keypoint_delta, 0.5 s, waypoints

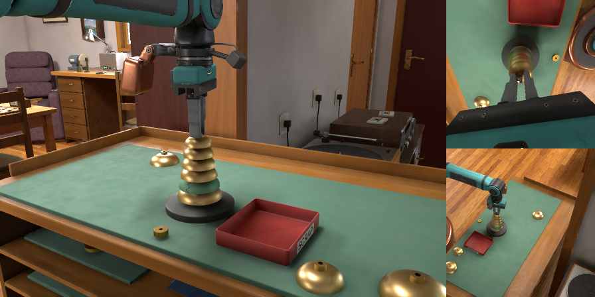R -51 169 702, -1 100 0, -26 0 -97, 15. Camera 341, 0 28 96, 100 1 0

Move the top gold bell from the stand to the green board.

R496462498496501485504501514
